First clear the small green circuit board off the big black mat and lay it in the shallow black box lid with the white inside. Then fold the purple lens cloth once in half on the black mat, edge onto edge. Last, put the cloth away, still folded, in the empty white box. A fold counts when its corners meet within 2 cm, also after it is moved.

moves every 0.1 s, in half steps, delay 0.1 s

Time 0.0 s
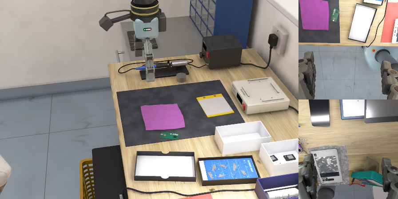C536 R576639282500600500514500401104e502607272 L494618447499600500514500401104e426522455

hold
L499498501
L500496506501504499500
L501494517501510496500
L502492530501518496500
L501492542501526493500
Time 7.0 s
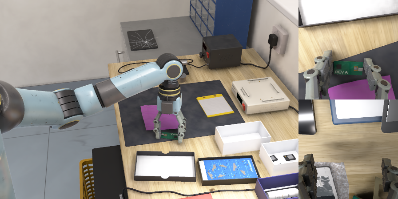C536 R576675282497600499514500401104e503641272 L510689464500598481402504522056e437647446

L493524502497498503493
L493524502497498503504
hold
hold
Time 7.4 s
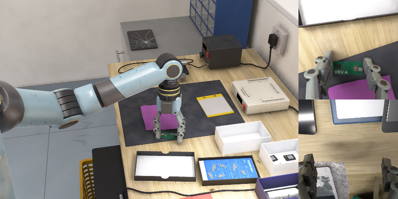C536 R576675282497600499514500401104e503641273 L510689464500598481402505522054e437647446

L494510500497498503490
L494490495
L492462485499496501500
L494438472500494500500
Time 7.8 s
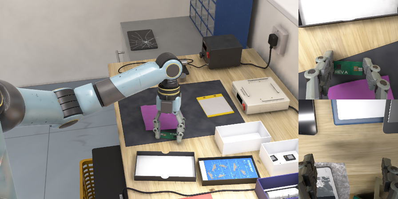C536 R576675282496600499514499401104e503641273 L509687463500598480402504520053e436646447

L490446455500482500500
L490472441499470501500
L488492431497462500500
L488496425499460499500
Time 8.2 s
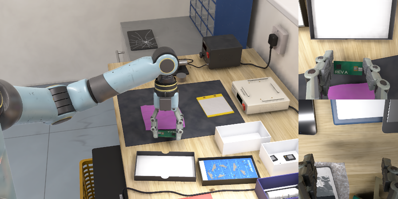C536 R576675282496600499514500401104e503641272 L507680452503598481400504503053e431646448

L486496424499460499500
L486500424497460500500
L487512432497466500500
L490528444497474500500
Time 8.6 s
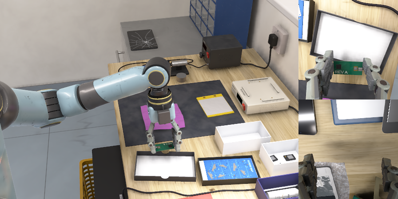C536 R576675282496600499514500401104e503641272 L505680438509598482403504477053e424649447

L493540463
L495546479
L497538492
L498526496
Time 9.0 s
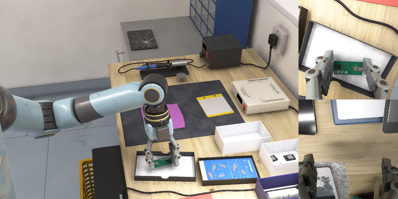C536 R576675282496600499514500401104e503641273 L504689432509598482404504471053e422655442

L500512500
hold
L500504500500498500500
hold
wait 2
